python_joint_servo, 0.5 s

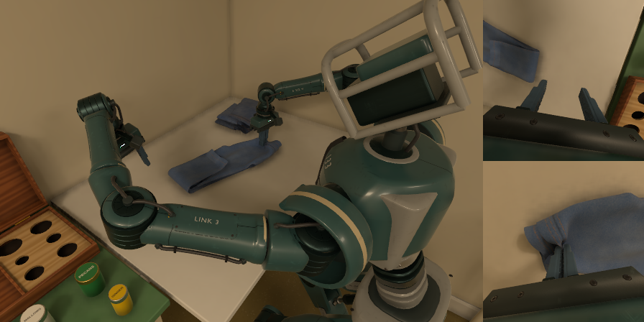R joints 102 40 -112 84 -79 77 -136, 529 -233 812, 0 1 -100, 5 100 1, 4. L joints 102 44 -87 66 -73 97 -155, 560 285 954, 0 -25 -97, 0 97 -25, 60. Torso joints 263. Base. Camera -88 558 1465, 54 -59 -60, -73 -68 1
right.servo_j([1.782, 0.697, -1.951, 1.472, -1.377, 1.343, -2.369])
right.gripper.move(0.004)
left.servo_j([1.774, 0.768, -1.526, 1.147, -1.275, 1.696, -2.707])
left.gripper.move(0.060)
torso.move(0.263)
base.move(0.000, 0.000, 0.000)

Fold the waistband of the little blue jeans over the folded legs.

right.servo_j([1.763, 0.749, -1.940, 1.468, -1.364, 1.320, -2.425])
right.gripper.move(0.034)
